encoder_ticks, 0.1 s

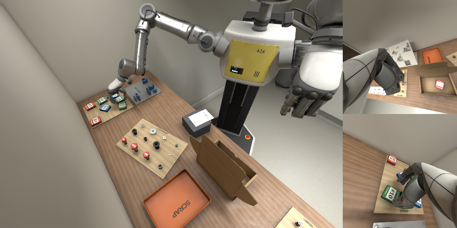R joints 27 110 -58 117 48 -48 95, 499 -650 75, 0 -1 -100, 70 -71 1, 54, tips 13 16 134, 26 85 135, 7 85 136, -11 44 71. L joints 106 60 -59 110 86 -97 73, 613 131 442, 0 0 -100, -100 0 0, 0, tips 23 -48 86, 18 -52 135, 6 -47 80, -11 -44 72. Torso joints 707. Base. Camera 962 27 748, -55 -36 -75, -47 88 -8
2360,3295,1385,3378,2591,1504,3131,54,13,16,134,26,85,135,7,85,136,-11,44,71,3249,2735,1374,3305,3023,943,2880,0,23,-48,86,18,-52,135,6,-47,80,-11,-44,72,707,0,0,2048

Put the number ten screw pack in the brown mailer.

2353,3285,1381,3374,2574,1507,3142,54,13,16,134,25,85,135,7,85,135,-11,44,70,3249,2734,1374,3305,3023,943,2880,0,23,-48,87,18,-52,135,6,-47,80,-11,-44,72,707,0,0,2048
